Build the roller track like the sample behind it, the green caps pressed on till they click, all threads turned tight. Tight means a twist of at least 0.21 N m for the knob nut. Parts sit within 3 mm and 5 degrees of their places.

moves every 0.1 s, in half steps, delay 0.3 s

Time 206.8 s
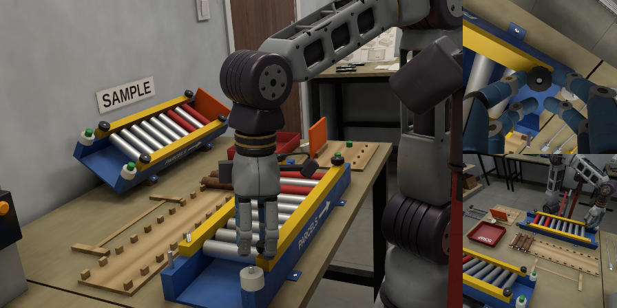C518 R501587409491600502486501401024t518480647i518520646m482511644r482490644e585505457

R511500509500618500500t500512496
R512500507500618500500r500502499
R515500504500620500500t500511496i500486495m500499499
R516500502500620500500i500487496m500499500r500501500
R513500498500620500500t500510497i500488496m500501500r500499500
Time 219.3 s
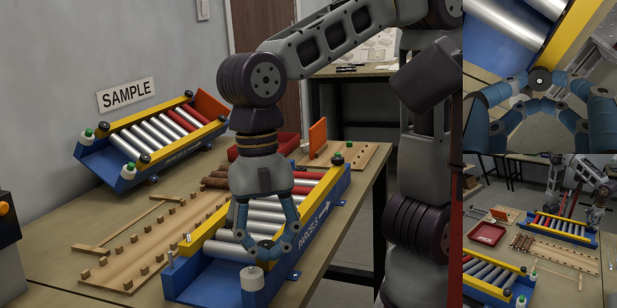C518 R504587404499600491600500495022t518481646i518519646m482505641r482495641e585505457

R488500511500622500500t500516494i500477491m500491496r500509496
R492500513500622500500t501519492i500473488m500487493r500513493
R495500513500622500500t501522491i500470486m500484491r500516491
R496500515500620500500t501524489i500466483m500481489r500519489
R500500514500620500500t500527487i500463480m500478486r500522486
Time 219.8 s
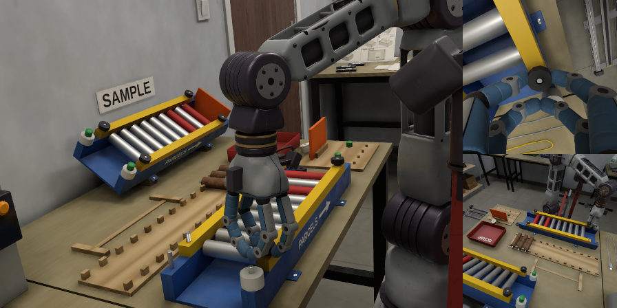C518 R501587406492600496550500413023t518481646i518520646m482506642r482494642e585505457

R503500515500622500500t500525488i500465482m500480488r500521488
R507500514500622500500t500526487i500464480m500479487r500522486
R509498513500622500500t500525488i500465482m500480488r500520488
R511498509500622500500t500526488i500464481m500479487r500522487
R513500508500622500500t500528487i500462479m500477486r500523485
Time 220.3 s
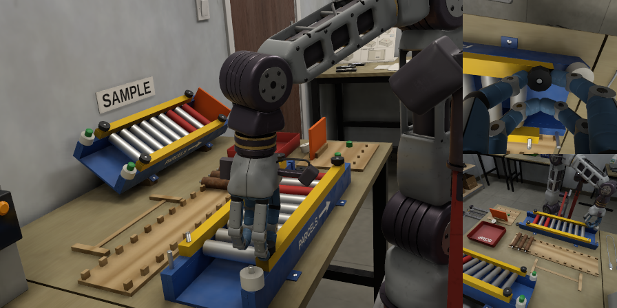C518 R501587411493600505449501414022t518481646i518519646m482505642r482495642e584505456

R515500504500620500500t500528486
R516498502500620500500
R513498498500618500500
R512498497500606500500t500522490i500469485m500484491r500516491
R509498496500590500500r500517491
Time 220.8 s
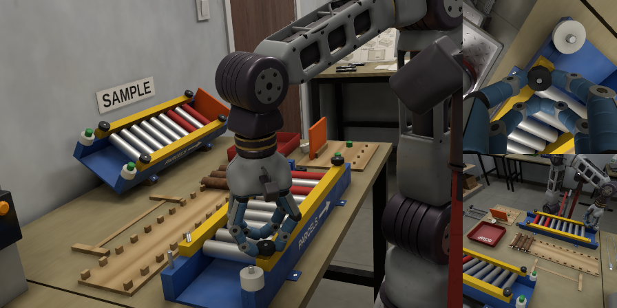C518 R505587413501600509400501503021t518481646i518519646m482505642r482495642e583505455

R508498494500582500500t500525488i500466482m500480488r500520488
R507498493500580500500t500528486i500463479m500477485r500523485
R506498494500580500500
R504498492500578500500
R503498491500578500500m500477486
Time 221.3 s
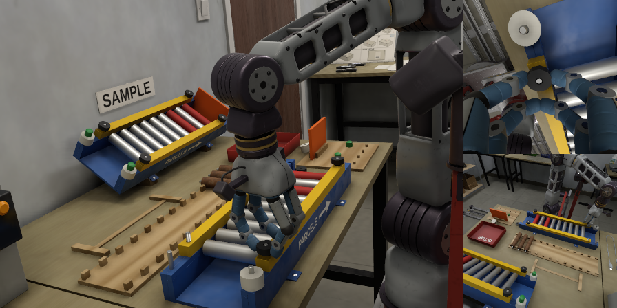C518 R508587411508599506436500577021t518481646i518519646m482505642r482495642e582505455

R503498491500580500500
R501498490498580501500
R499498491501576502500
R499498496500550500500
hold
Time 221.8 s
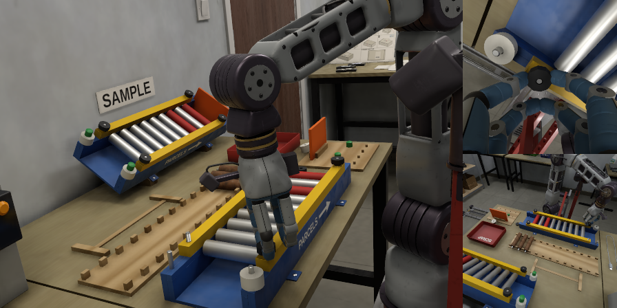C518 R509587409510599500499500600021t517481646i518518646m482505641r482495642e582505455

hold
R500500500501502502500
hold
hold
R499498498500532500500
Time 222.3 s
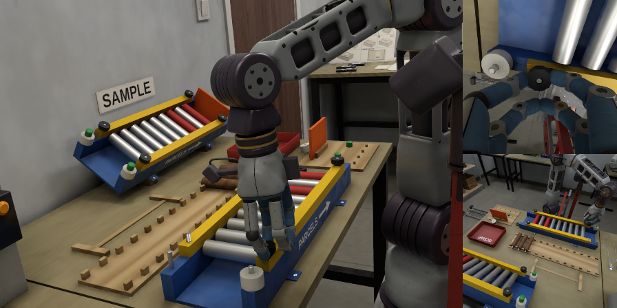C518 R509587407510599497527500596021t516481646i518518646m482505641r482495642e583505456

R498498494500556500500t502528486i499463479
R497498495500546500500i499463479
R499498498500522500500i498463479
Ri498463479
Ri498463479
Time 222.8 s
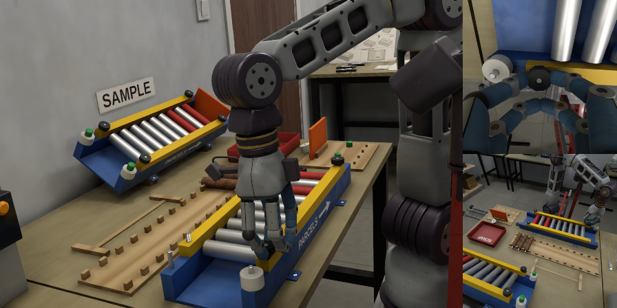C518 R508587407508600496547500588021t516481646i518518646m482505641r482495642e583505456

Rt502522491i498471486m500482490r500518490
Rt501508498i499489497m500494497r500507497
Rt500499500i500500501m500500501r500500501
R500500500i500501500m500501500r500499500
Rt500500499
Rt500500499i500500499m500500499r500500499
Rt500498499i500502499m500502499r500498499
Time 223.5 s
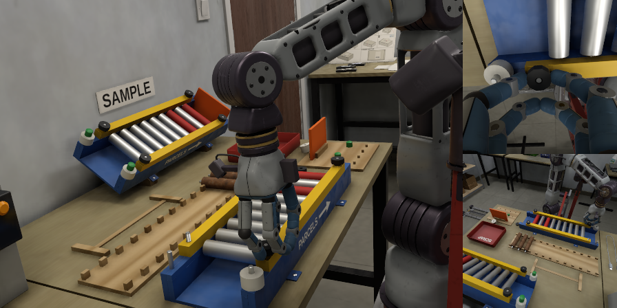C518 R508587407508600495551500586026t516478647i518520647m482507643r482493643e583505456

Rt501494500i500507500m500510502r500490502
Rt502493500i500508500m500515503r500485503
Rt502496501i500505501m500514504r500485504
R500496500t501500500i500501500m500510502r500490502
R500482500t501502500i500499500m500506501r500494501
R501466504500498500500m500503501r500497501
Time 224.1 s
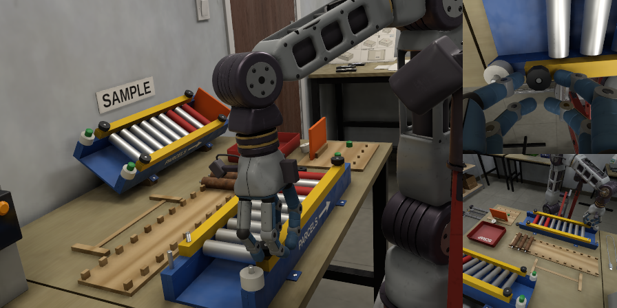C518 R508587406508600495552500585039t517472646i518527646m482518644r482482644e583505456

R505456525500490500500m500502501
R509454549499480498500
R514462575499470498500
R517472590501464497500t500501500m500499500r500501500
R520480595501462497500t500502500i500498500m500497499r500504499
